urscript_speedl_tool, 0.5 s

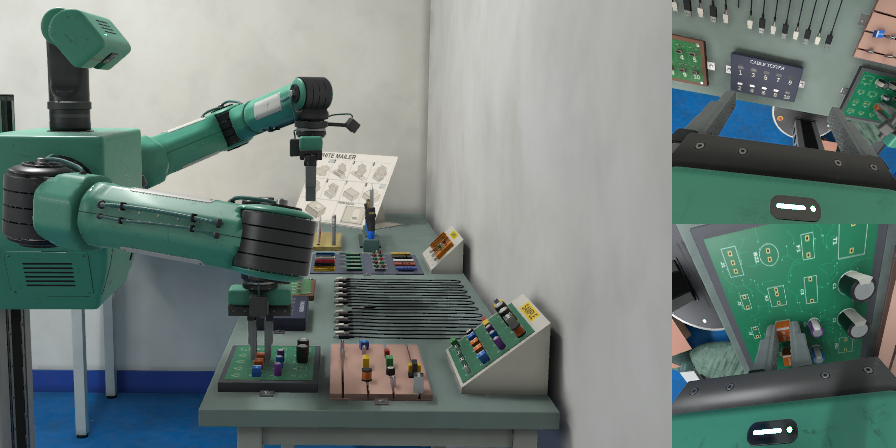R -132 466 1533, 0 100 0, 100 0 0, 14. L -52 211 1866, 0 100 0, 2 0 -100, 110. Camera 503, 0 15 99, 100 -1 0

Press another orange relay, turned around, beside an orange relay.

speedl(in_tool([0.001, 0.002, -0.035, -0.01, 0.00, 0.00]), a=5) # right
rq_move(199) # right
speedl(in_tool([0.001, -0.002, 0.001, 0.00, 0.00, 0.00]), a=5) # left
rq_move(0) # left
